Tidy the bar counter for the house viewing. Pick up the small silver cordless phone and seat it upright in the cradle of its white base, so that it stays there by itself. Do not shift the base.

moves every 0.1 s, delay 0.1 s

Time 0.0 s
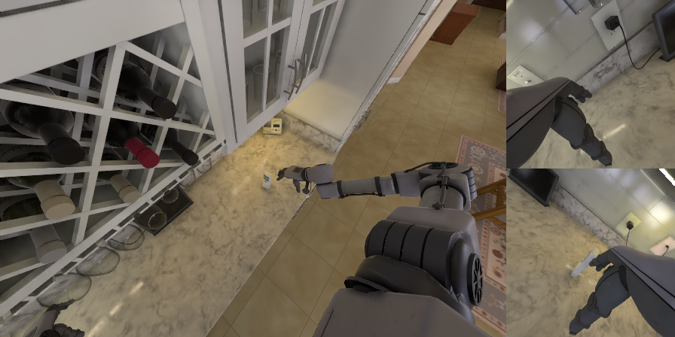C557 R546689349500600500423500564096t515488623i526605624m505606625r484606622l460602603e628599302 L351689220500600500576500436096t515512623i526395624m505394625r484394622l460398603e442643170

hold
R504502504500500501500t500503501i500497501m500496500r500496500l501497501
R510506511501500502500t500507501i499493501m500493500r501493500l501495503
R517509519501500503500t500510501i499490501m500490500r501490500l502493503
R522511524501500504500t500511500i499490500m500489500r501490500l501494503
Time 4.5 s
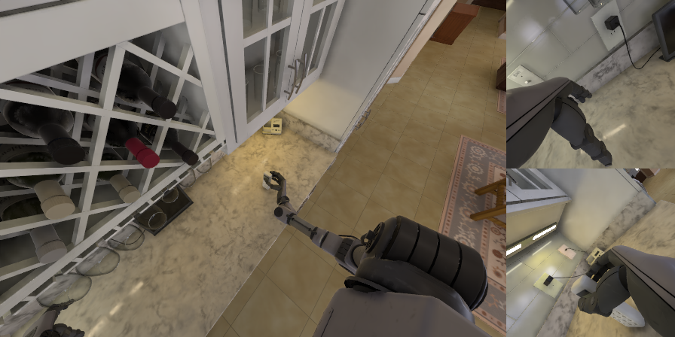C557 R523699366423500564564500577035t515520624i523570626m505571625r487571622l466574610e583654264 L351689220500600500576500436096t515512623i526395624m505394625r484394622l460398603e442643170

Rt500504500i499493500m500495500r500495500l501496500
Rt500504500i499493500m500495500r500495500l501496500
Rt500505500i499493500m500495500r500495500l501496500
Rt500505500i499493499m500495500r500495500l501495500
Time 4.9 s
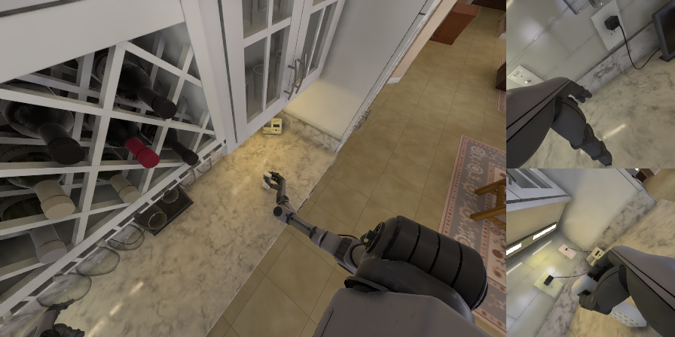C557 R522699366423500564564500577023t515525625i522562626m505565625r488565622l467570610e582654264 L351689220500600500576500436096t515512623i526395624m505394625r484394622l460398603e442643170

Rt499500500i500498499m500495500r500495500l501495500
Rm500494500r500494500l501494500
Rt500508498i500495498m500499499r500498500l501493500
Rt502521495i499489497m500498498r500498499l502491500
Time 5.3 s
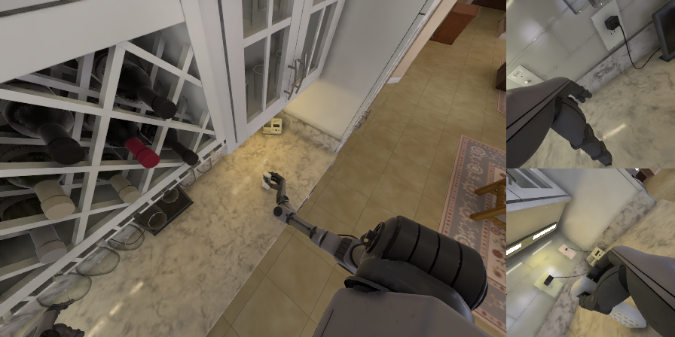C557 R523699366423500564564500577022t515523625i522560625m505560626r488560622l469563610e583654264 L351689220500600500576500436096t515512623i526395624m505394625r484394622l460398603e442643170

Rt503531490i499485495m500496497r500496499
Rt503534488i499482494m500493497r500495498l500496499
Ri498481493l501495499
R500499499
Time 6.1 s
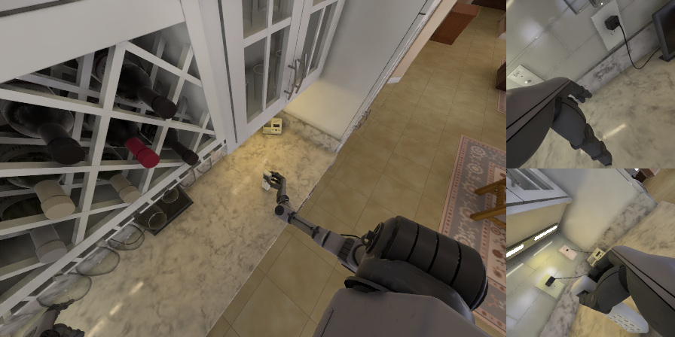C557 R523695366424500565565500576018t516526625i521559626m505559625r488559622l470557610e585653264 L351689220500600500576500436096t515512623i526395624m505394625r484394622l460398603e442643170

R501478501
R500482501
R499490500i498481492l499499500
hold
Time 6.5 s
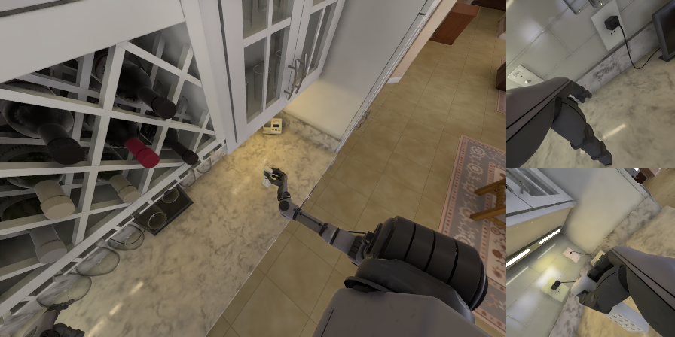C557 R523687366424500564564500576018t516526625i521559626m505559625r488559622l470557609e592650265 L351689220500600500576500436096t515512623i526395624m505394625r484394622l460398603e442643170

hold
Rl499498499
Rl499498499 B500497502
Rl499498500 B501489506
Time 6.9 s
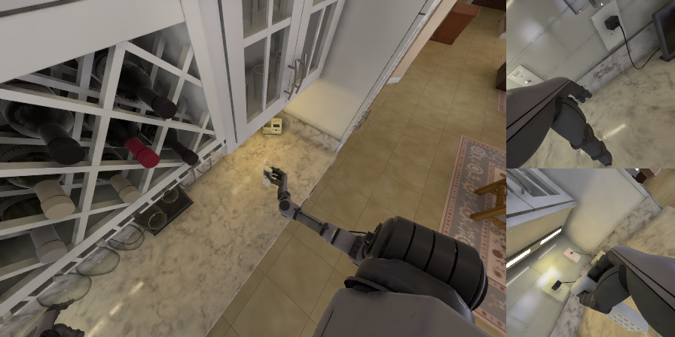C557 R522687366423500564564500577018t515526625i521559626m505559625r488559622l470558609e593650266 L351689220500600500577500436096t515512623i526395624m505394625r484394622l460398603e442643170

R501499501m500495498l499500500 B502480510
Rl499499500 B503471515
Rl499498499 B503463519
Rl499498500 B504455524
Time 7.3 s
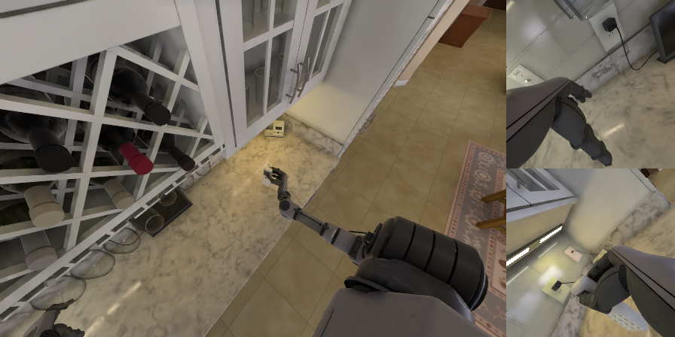C557 R522685369423500564564500577018t515526625i521559626m505560625r488559622l469559609e592649267 L352688221500600500577500436096t515512623i526395624m505394625r484394622l460398603e442642172

Rl499499500 B505449527
Rl499499500 B507443530
Ri498480492l499498499 B507439532
Rl499498499 B507435535
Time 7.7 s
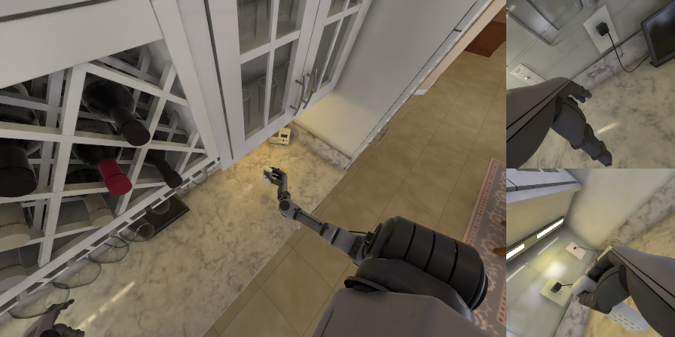C557 R518685373424500565565500576018t515526625i521559626m505560625r488559622l469559610e587649269 L346688227500600500576500436096t515512623i526395624m505394625r484394622l460398603e435642175

Rl499499500 B507433536
Rl498500500 B508430537
Rl498499500 B508430536
Rl498498500 B508432535
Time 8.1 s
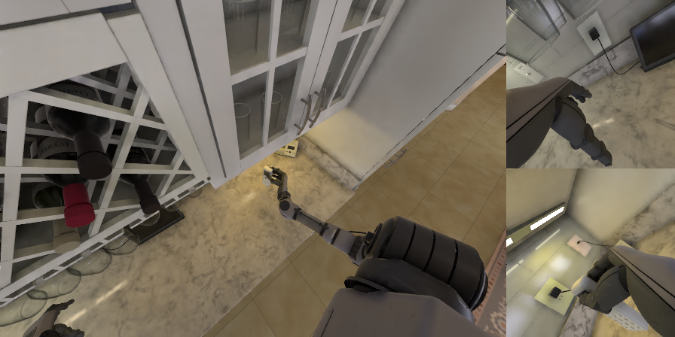C557 R521686370424500565565500576018t515526625i521559626m505560625r488559622l469559609e589650265 L349689224500600500576500435096t515512623i526395624m505394625r484394622l460398603e438643172

Rl498499500 B508435535
Ri498480491l498498500 B507438533
Rl498498500 B506441531
Rl498498500 B506448528
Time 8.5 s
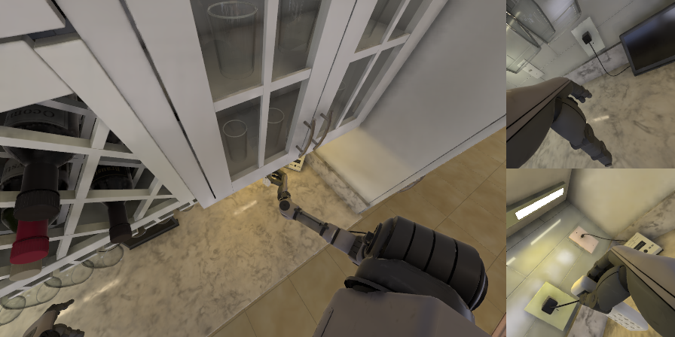C556 R521685370423500564564500577018t515526625i521559626m505560625r488559622l469559609e591649267 L351688223500600500577500436096t515512623i526395624m505394625r484394622l460398603e440642172

Rl498498499 B505455524
Rl498497499 B504461521
Rt504532488l498498500 B503469516
Rl498500500 B502477512
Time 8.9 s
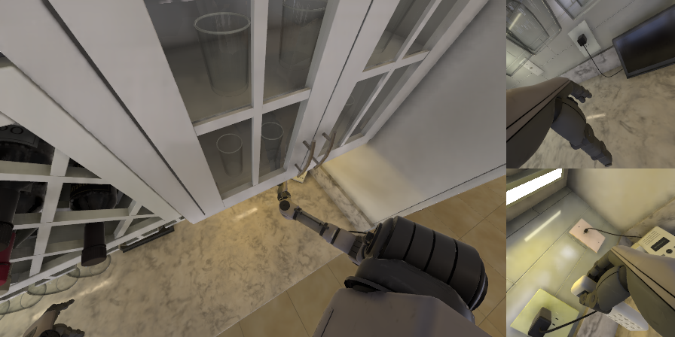C557 R521686365423500564564500577018t515526625i521559626m505560625r488559622l469559609e590649263 L349689219500600500577500436096t515512623i526395624m505394625r484394622l460398603e439642168

Rl498499500 B501486507
Rl498498500
Rl498499500
Rl498498500
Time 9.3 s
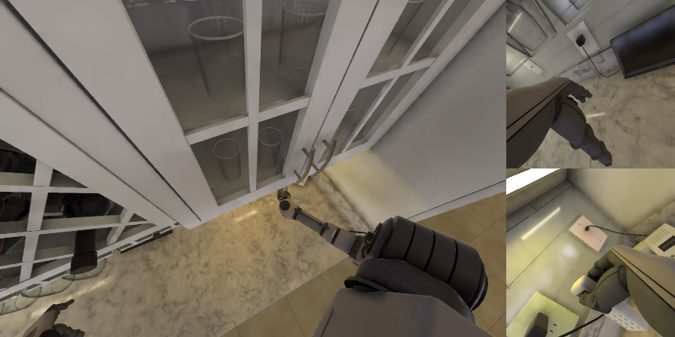C557 R520685367423500564564500577018t515526625i521559626m505560625r488559622l469559610e591649267 L349688220500600500577500436096t515512623i526395624m505394625r484394622l460398603e440642171

Rl498498499
Rm500495498l498498500
Rl498499500
Rl498499500
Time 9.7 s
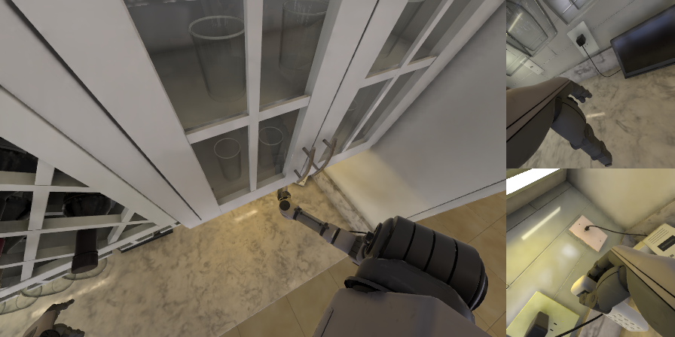C557 R520685367423500564564500577018t515526625i521559626m505560625r488559622l469559609e591649267 L349688220500600500577500436096t515512623i526395624m505394625r484394622l460398603e440642171

Rl498498500
Rt503532488l498498500
Rl498498500
R502499501l498498499
R509498503500498500500l498497499
R519496506501497500500l498498500
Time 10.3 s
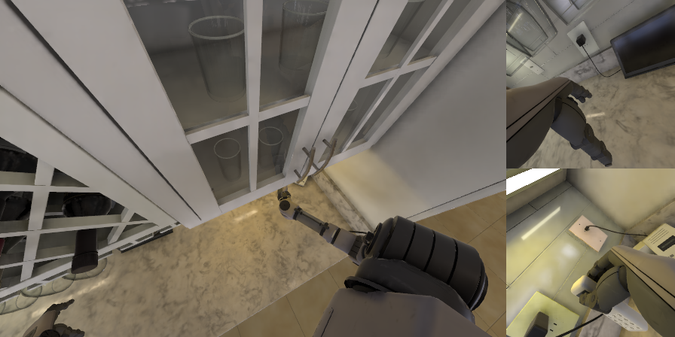C557 R520685367423500564564500577018t515526625i521559626m505560625r488559622l469559610e591649267 L349688220500600500577500436096t515512623i526395624m505394625r484394622l460398603e441642171

R530493511502495500500i498479491l497500500
R538492514502494501500l497499500
R544491518502493501500l498498500
R545492520502493500500l497499500
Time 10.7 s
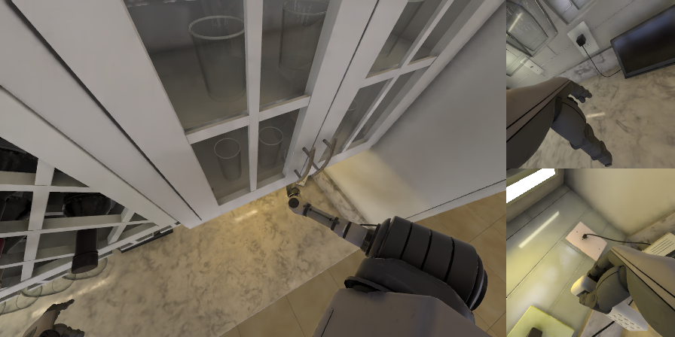C557 R532682371419498558559499581018t515526625i521559626m505560625r488559622l469559609e602642272 L349688220500600500577500436096t515512623i526395624m505394625r484394622l460398603e440642171

R543493522502493500500l498498500
R539495522501494501500l498498499
R532497521501495501500l498498499
R525500520501496501500l497499500
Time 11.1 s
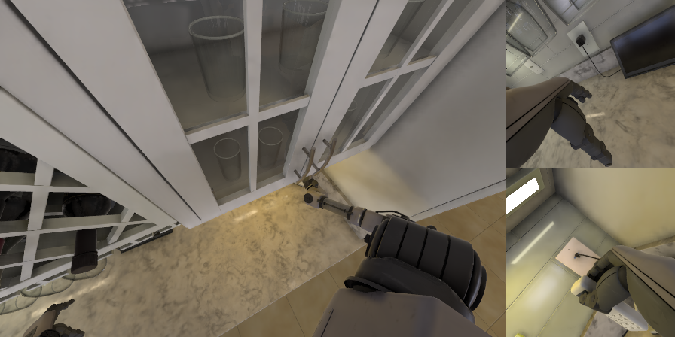C557 R550679380413497549549497587018t515526625i521559626m505560625r488559622l469559609e611633281 L349688220500600500577500436096t515512623i526395624m505394625r484394622l460398603e440642171

R516501516m500496499l497500500
R509502512500500500500l497500500
R504502507500500500500l497499500
Rm500495498l497499500
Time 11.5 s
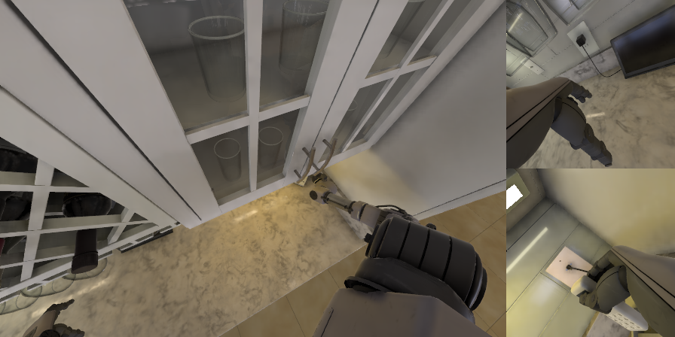C557 R558680387411496545545496589018t515526625i521559626m505560626r488560622l469560609e609633285 L349688220500600500577500436096t515512623i526395624m505394625r484394622l460398603e441642171

R500500500l497499500
Rl497499500
Rl497499500
Rl497499500
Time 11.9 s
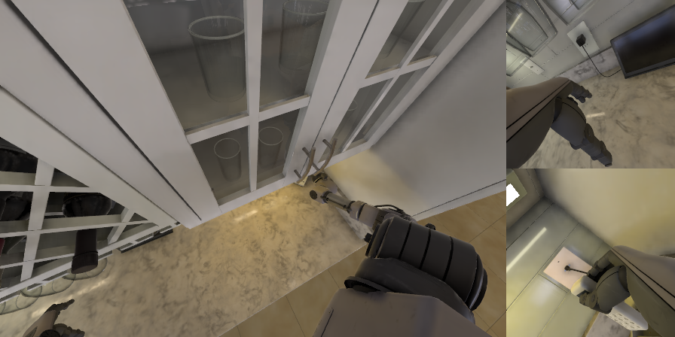C557 R558680387411496545545496589018t515526625i521559626m505560625r488560622l469560609e609634285 L349688220500600500577500436096t515512623i526395624m505394625r484394622l460398603e441642171

R501502502l497499500
R503505506500501500500l497499500
R503511507l497499500
R501517504l497499500
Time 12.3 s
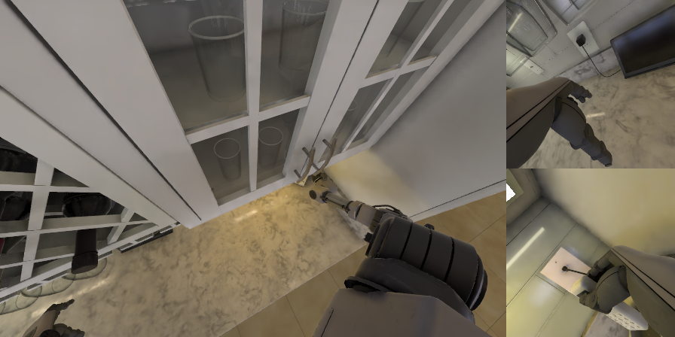C557 R559681389411496546546496589018t515526625i521559626m505560625r488560622l469560609e607635285 L349688220500600500577500436096t515512623i526395624m505394625r484394622l460398603e440642171

R500521501l497499500
R500520500t504532488l497499500
R499516501l497499500
R499513500l497499500
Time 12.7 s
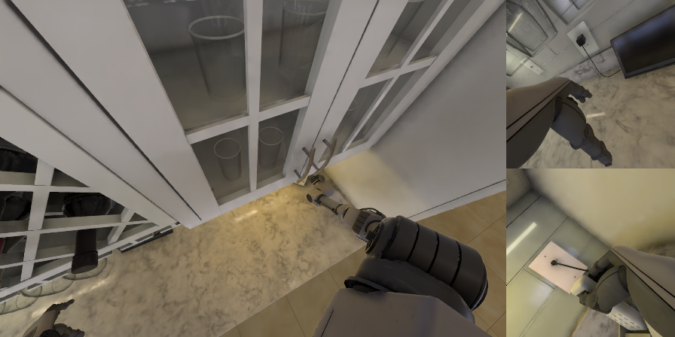C557 R559690390411496546546496589018t515526625i521559626m505560625r488560622l469560609e596641286 L349688220500600500577500436096t515512623i526395624m505394625r484394622l460398603e441642171

R500508500l497499500
R500503500499500500500l497499500
Rl497499500
Rl497499500
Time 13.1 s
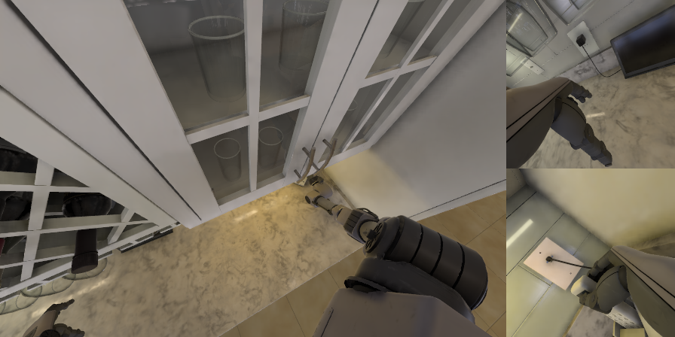C557 R559693390411496546546497589018t515526625i521559626m505560625r488560622l469560609e591643287 L349688220500600500577500436096t515512623i526395624m505394625r484394622l460398603e441642171

Rt503531489i498480491m500496498l497499500
Rt502515496i499490496m500498499r500498499l499499500
R500500500t501500500i500500501m500500501r500501500l500501500
Rt500499500i500501500m500501500
Rr500501500
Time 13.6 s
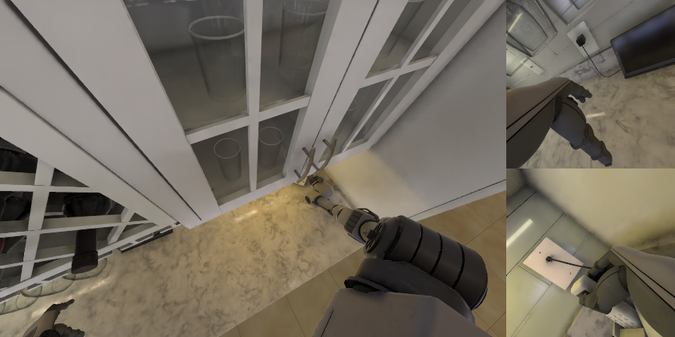C557 R559693389411496546546497589021t516525625i522560627m505561626r488560622l469560609e591643287 L349688220500600500577500436096t515512623i526395624m505394625r484394622l460398603e441642171

R500500499t500500499i500500499m500501499r500501500l500501500
Rt500499500i500501500m500502500r500502500l500502500
Rt500496500i501506500m500506500r499506500l499506500
Rt500494500i501512499m500509500r499509500l498508500
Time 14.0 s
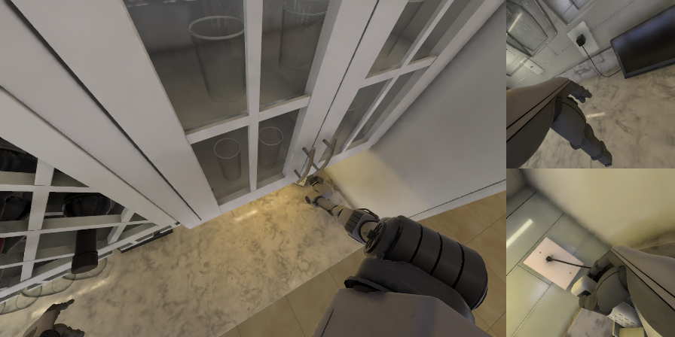C557 R559693389411496546546497589024t515523625i522562626m505562625r488562622l469562609e591643287 L349688220500600500577500436096t515512623i526395624m505394625r484394622l460398603e441642171

R503496499t500494500i501512499m500510500r499511500l498511500
R509491496t500494500i501510500m500510500r499510500l498510500
R517486492t500498500m500506500
R521481489i500502500
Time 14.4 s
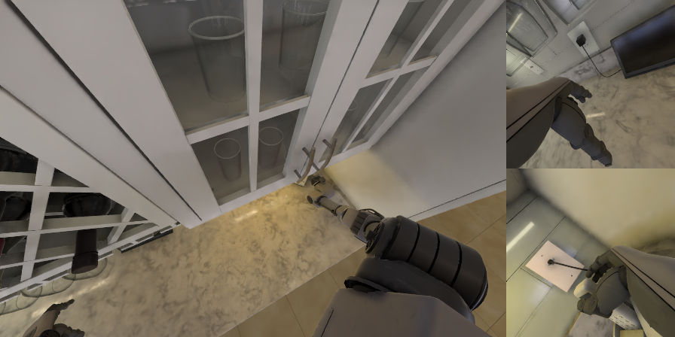C557 R561690388411496546546497589044t515516625i523575626m505575625r487575622l466575609e595642285 L349688220500600500577500436096t515512623i526395624m505394625r484394622l460398603e441642171

R521481481t500501500
R518484472t500501500l500501500
R515489464
R511493462
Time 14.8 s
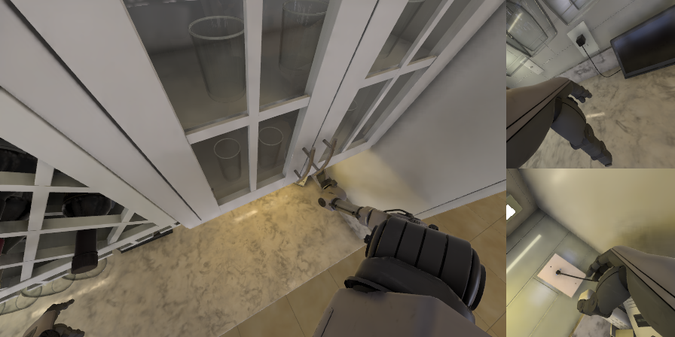C557 R570683378411496546546497589044t515517625i523576625m505576625r487576622l466577609e613632281 L349688220500600500577500436096t515512623i526395624m505394625r484394622l460398603e440642171

R507496466
R505498474
R502499486
hold
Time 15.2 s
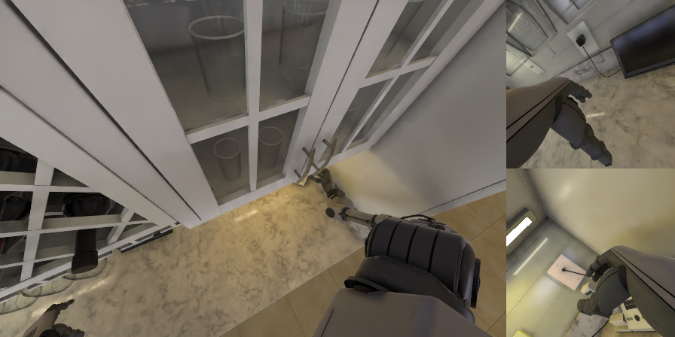C557 R573681365411496546546497589044t515517625i523576625m505576625r487576622l466577609e623625274 L349688220500600500577500436096t515512623i526395624m505394625r484394622l460398603e440642171

R500500499
hold
hold
hold
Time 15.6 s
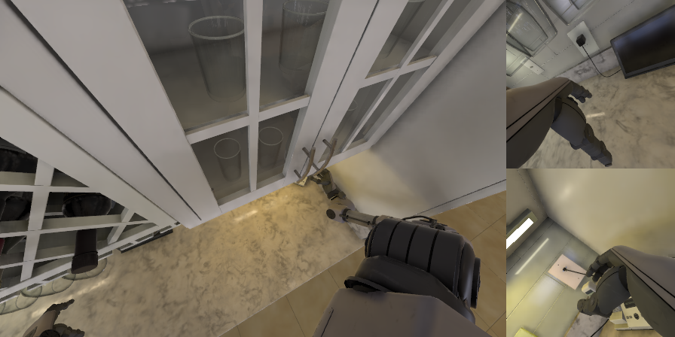C557 R573681365411496546546497589044t515517625i523576625m505576625r487576622l466577609e623624273 L349688220500600500577500436096t515512623i526395624m505394625r484394622l460398603e441642171

hold
hold
hold
hold
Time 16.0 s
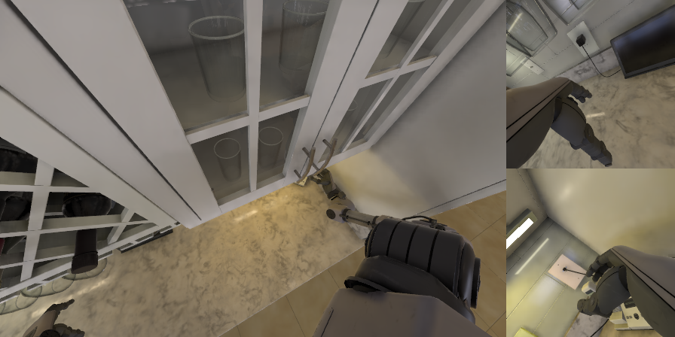C557 R573681365411496546546497589044t515517625i523576625m505576625r487576622l466577609e623624273 L349688220500600500577500436096t515512623i526395624m505394625r484394622l460398603e441642171

hold
hold
hold
hold
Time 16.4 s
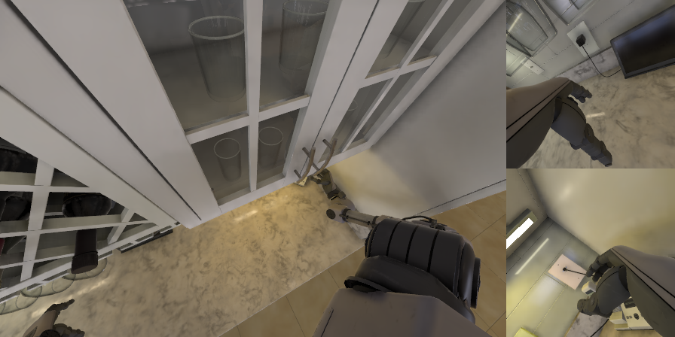C557 R573681365411496546546497589044t515517625i523576625m505576625r487576622l466577609e623624273 L349688220500600500577500436096t515512623i526395624m505394625r484394622l460398603e441642171

done
